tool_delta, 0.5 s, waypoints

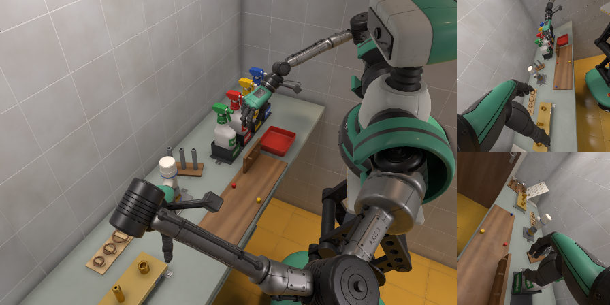R 75 793 1033, -19 98 -8, -72 -20 -67, 31, tips 15 23 125, 24 69 126, 6 69 126, -10 40 66, -21 39 59. L -125 564 404, 0 100 0, 11 0 -99, 96, tips 15 12 123, 21 -106 124, 4 -106 125, -13 -107 122, -28 -104 102. Base. Camera 1823, -1 67 74, 100 2 0

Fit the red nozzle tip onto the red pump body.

R547550564513504520492t500505499i500496499m500496499r500501499l500500500 L500500500
